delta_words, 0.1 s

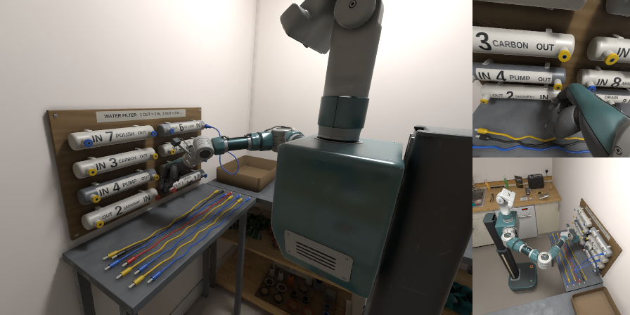R -264 344 768, -36 86 -37, -68 3 73, 11, tips 14 28 124, 15 65 126, 6 43 74, -10 40 66, -21 39 59. Base. Camera 505, 1 27 96, 100 -5 0

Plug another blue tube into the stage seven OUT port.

R left 18 down 33 near 38 tipnear 1 ccw 9 close 1t500500500i500500500m500500500r500500499l500500500 B500500500
